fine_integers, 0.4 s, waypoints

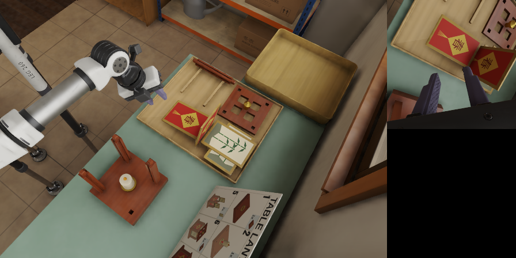R 571 426 221, 11 38 -92, 43 82 39, 36. Base. Camera 960 225 875, -33 31 -89, 62 78 4
57092,42610,22114,7035,29774,6341,3566,0,0,0

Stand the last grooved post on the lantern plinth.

48159,55467,15980,1693,27363,4010,3566,-8,5,0
